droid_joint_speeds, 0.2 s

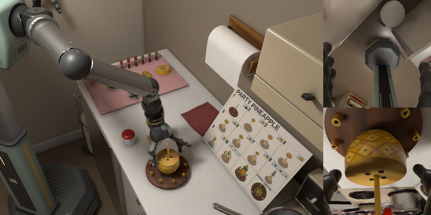R joints 83 130 -118 88 -53 -22 85, -47 -808 99, -26 -38 -89, 81 -59 1, 111, tips 0 -66 145, 23 95 136, 0 63 147, -23 98 133. L joints 122 19 -124 92 -66 30 -110, 570 125 308, 0 0 -100, 0 -100 0, 126, tips 0 76 145, 23 -74 147, 0 -74 147, -23 -74 147. Torso joints 921. Base. Camera -814 -1051 1113, 69 24 -68, 33 -94 0

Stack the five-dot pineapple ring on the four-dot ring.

[-0.03, 0.21, 0.27, 0.31, -0.27, -0.13, 0.06, 0.11, 0.000, 0.000, 0.000, 0.000, 0.009, -0.011, 0.000, 0.000, 0.000, 0.000, 0.012, -0.013, -0.01, 0.01, 0.00, 0.01, 0.01, -0.02, 0.00, 0.00, 0.000, 0.000, 0.000, 0.000, 0.000, 0.000, 0.000, 0.000, 0.000, 0.000, 0.000, 0.000, 0.009, 0.000, 0.000, 0.00]
